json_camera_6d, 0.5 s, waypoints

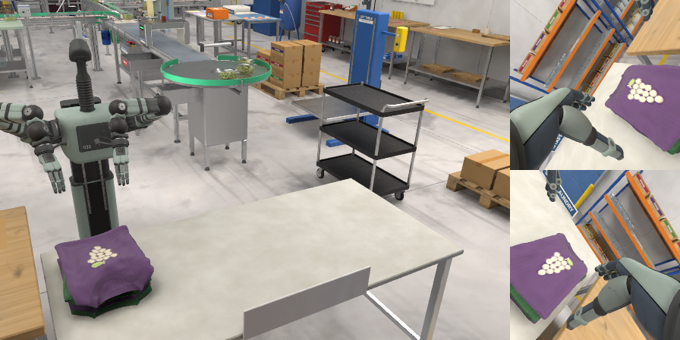R -708 53 1646, 0 92 39, 61 31 -73, 81, tips 12 -10 103, 18 89 104, 4 90 105, -10 90 102. L -508 31 1731, 2 94 34, -29 -32 90, 81, tips 13 11 103, 17 -89 104, 3 -90 105, -11 -90 102. Base. Camera 1925, 2 -90 -43
{"right": {"position": [-0.708, 0.053, 1.646], "rotation": [0.793, -0.239, 0.561, 0.609, 0.311, -0.729], "gripper": 0.081, "thumb": [0.012, -0.010, 0.103], "index": [0.018, 0.089, 0.104], "middle": [0.004, 0.090, 0.105], "ring": [-0.010, 0.090, 0.102]}, "left": {"position": [-0.508, 0.031, 1.731], "rotation": [-0.957, 0.113, -0.266, -0.289, -0.322, 0.902], "gripper": 0.081, "thumb": [0.013, 0.011, 0.103], "index": [0.017, -0.089, 0.104], "middle": [0.003, -0.090, 0.105], "ring": [-0.011, -0.090, 0.102]}, "base": [0.000, 0.000, 0.000]}

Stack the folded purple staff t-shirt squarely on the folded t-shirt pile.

{"done": true}
